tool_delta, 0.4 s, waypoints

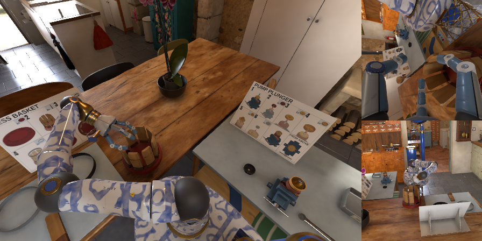R -215 550 370, 80 55 -24, -44 81 40, 70, tips 0 -43 147, 37 22 147, -38 22 147. Base. Camera 1585, 0 76 65, 100 0 0

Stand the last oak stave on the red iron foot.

R606509467495547505501t500501500m500501500 B500500500
